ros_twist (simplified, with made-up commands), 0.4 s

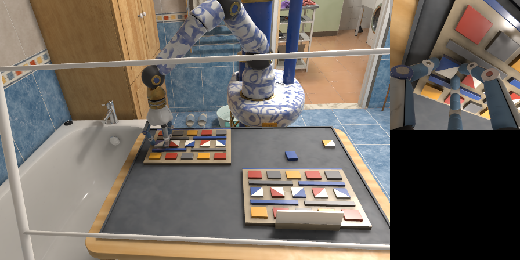R 408 -362 37, -1 -1 -100, -2 100 -1, 30, tips 0 -38 147, 13 8 146, -13 8 146. Base. Camera 1231 -101 593, -84 -14 -52, -12 99 -8

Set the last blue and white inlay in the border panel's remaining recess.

twist: {linear: {x: 0.000, y: 0.000, z: 0.000}, angular: {x: 0.00, y: 0.00, z: 0.00}}
gripper: {position: 0.035}
thumb: {thumb_x: 0.000, thumb_y: -0.027, thumb_z: 0.005}
index: {index_x: 0.007, index_y: 0.014, index_z: 0.004}
middle: {middle_x: -0.005, middle_y: 0.009, middle_z: 0.002}
cmd_vel: {linear: {x: 0.000, y: 0.000}, angular: {z: 0.000}}
